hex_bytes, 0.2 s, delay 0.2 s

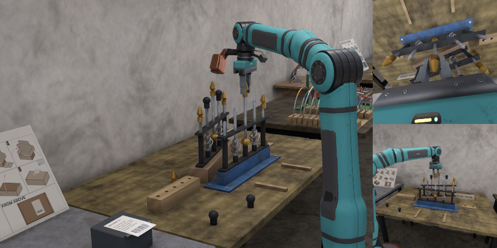R 221 314 1850, -1 100 2, -55 1 -84, 25. Base. Camera 1410, -1 23 97, 100 3 0

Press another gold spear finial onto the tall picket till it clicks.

8097FE85D800800800FFE800800800
